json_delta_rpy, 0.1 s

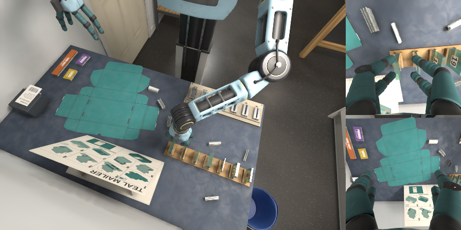R 333 -341 410, 0 0 -100, 0 100 0, 112, tips 19 -66 131, 19 66 131, -19 66 131, -19 -66 131. L 508 113 125, 0 0 -100, 10 99 0, 29, tips 19 23 131, 19 -23 131, -19 -23 131, -19 23 131. Base. Camera 736 155 830, -41 -14 -90, -35 94 2

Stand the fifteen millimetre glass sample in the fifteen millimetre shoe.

{"left": {"position": {"x": 10.3, "y": -6.5, "z": 1.5}, "rotation": {"roll": 0.1, "pitch": 0.1, "yaw": 2.5}}}
